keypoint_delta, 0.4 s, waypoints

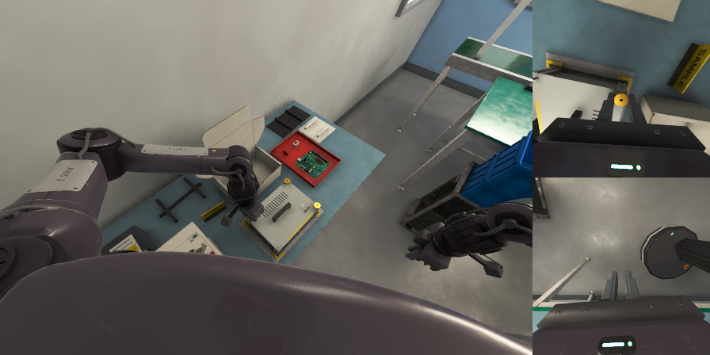R 437 609 112, -1 100 0, -63 -1 -77, 12. L -65 662 251, 0 100 0, -79 0 61, 24. Base. Head 10 58. Camera 741, 0 85 53, 100 0 0

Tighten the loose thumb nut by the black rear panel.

R500500500500499500500499500 L499499501533501511465501486 B500500500 E500500
